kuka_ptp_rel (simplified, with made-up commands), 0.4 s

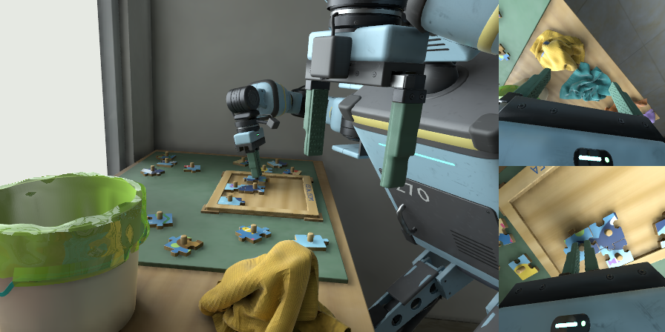R joints 128 104 -85 131 107 -98 75, 293 -433 52, -17 17 -97, 72 69 0, 10. L joints 147 36 -74 93 109 -115 64, 507 187 262, 0 0 -100, 0 100 0, 110. Torso joints 230. Base. Camera 757 473 348, -42 -87 -26, -90 43 4

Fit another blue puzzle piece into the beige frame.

R: PTP_REL {A1 -1.17, A2 0.19, A3 -1.08, A4 0.07, A5 -1.31, A6 1.77, A7 -0.62}
R: GRIP(0.0)
